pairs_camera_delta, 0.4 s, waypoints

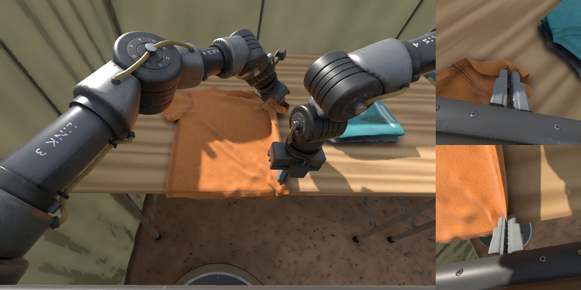R 170 85 539, -5 61 79, 100 4 3, 2. L 208 -161 702, 53 19 83, 57 65 -51, 6. Base. Head 0 52. Camera 1291, 0 -62 -79

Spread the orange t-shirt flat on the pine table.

R: position x=-20 y=-12 z=-14 rotation rx=-0.4 ry=+3.9 rz=-3.0 grip=-2 | L: position x=-25 y=-36 z=-19 rotation rx=-0.7 ry=-2.0 rz=-0.9 grip=+1 | base forward=+0 left=+0 turn_left=+0.0 | head pan=+0.0 tilt=-0.2
